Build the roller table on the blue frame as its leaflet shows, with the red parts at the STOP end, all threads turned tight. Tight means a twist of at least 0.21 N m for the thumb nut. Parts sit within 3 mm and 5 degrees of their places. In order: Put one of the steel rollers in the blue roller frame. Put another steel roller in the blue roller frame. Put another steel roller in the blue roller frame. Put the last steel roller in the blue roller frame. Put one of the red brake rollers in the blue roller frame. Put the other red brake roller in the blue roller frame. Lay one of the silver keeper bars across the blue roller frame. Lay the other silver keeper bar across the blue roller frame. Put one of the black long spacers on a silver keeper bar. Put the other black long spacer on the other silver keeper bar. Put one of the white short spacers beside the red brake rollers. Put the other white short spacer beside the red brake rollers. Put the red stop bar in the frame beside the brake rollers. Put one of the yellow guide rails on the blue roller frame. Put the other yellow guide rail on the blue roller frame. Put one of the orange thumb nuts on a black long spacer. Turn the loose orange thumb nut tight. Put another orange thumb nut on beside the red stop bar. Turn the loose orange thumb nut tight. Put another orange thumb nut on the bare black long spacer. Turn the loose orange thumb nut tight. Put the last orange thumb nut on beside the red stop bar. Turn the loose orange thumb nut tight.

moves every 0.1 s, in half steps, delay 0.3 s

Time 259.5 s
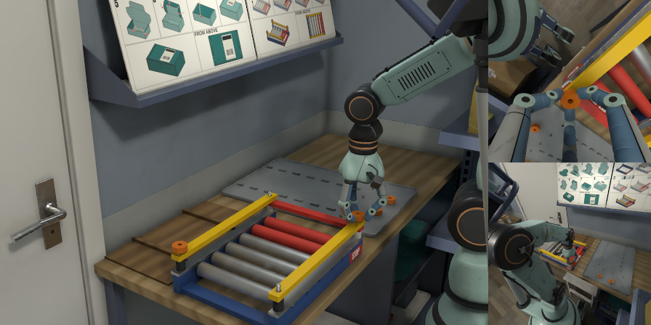C522 R564644530501600500412501547024t500481646i519510646m483510646e630537497

R498498498500620502500
R496498498500620500500i471490483m523483484
R496498500500622500500
R496496502500622500500i469492483m521482484
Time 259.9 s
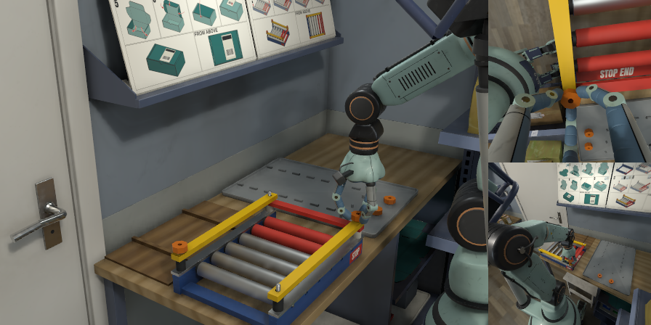C522 R564644530501600499491501600024t500481646i521508646m486512645e630537496

R496496502502622500500
R496498504502622500500
R496498504500616502500i467494483m519480485
R498498504500590500500t501521489i466496482m517478485
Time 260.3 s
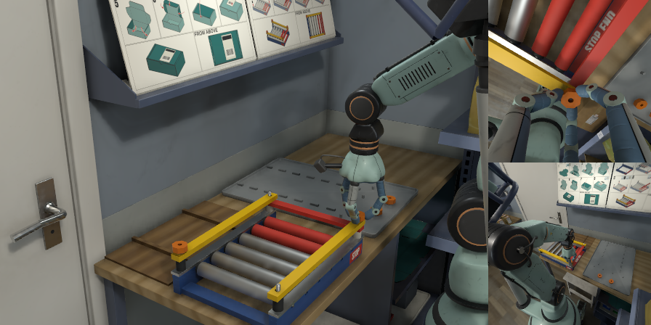C522 R564644529501600499572500569024t500481646i522507646m487513645e630537497

R502496502500560500500t501520490i468501484m517473484
R504496500500546500500t501519490i468505485m514470484
R504496500500544500500t501518491i469508486m512468485
R502500500500492500500t501518491i469511487m510466485
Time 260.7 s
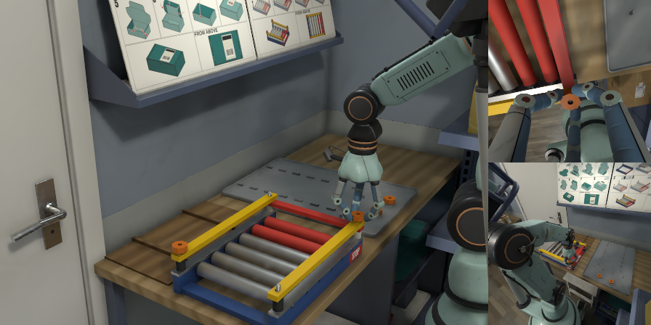C522 R563644530500600499599500511023t500482646i519500644m490519645e630537497

Rt501518490m510465484
Rt501518491
Rt501518491
Rt502518491
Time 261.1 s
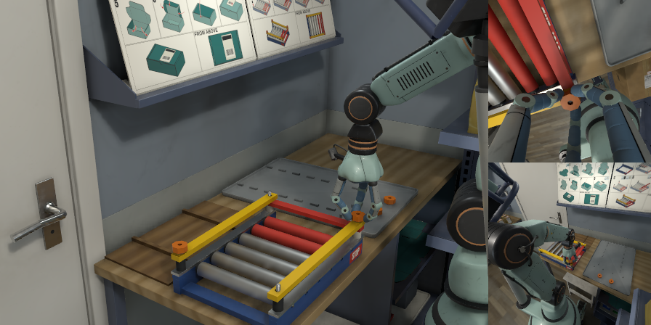C522 R563644530500600499600500507023t500481646i519501644m489518645e630537496

R500500500500500500500t502518491
Rt502518491
Rt502518491
Rt502518491
R500500500500500500500t502518491
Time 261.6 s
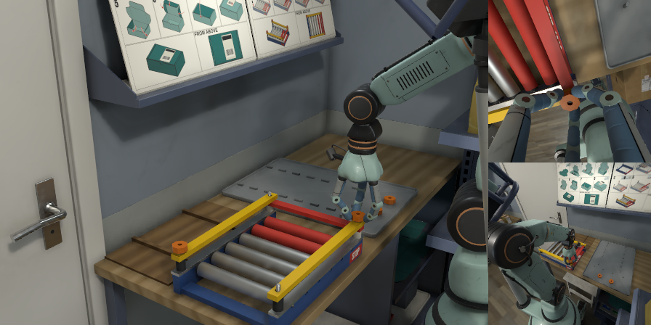C522 R563644530500600498600500509023t500481646i518502644m487517646e629537496

Rt502518491
Rt502518491
Rt502518491
Rt502516492i473505488m515470485
Rt501508497i487502496m506485495
Rt500499500i501500500m499500500
Rt500497500i502502500m498501500
Rt500496500i503503500m496501500
Rt500494500i505507501m493500500
